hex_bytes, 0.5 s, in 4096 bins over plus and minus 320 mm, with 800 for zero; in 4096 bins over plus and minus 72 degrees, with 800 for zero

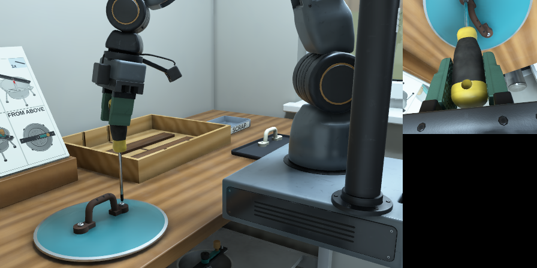R -160 160 751, -17 98 -10, 54 0 -84, 32. Base. Camera 368, 0 25 97, 100 1 0

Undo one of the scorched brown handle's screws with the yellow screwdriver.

80C7FE8308417FD972C4B800800800
